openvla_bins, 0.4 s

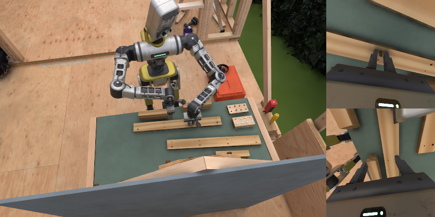R 44 25 1374, 4 52 85, 13 84 -52, 78. L 187 101 1406, 4 52 85, -99 13 -3, 18. Base. Camera 1317, -4 -52 -85

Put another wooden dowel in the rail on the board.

128 128 128 128 128 128 180 129 119 114 128 128 128 42 128 128 128
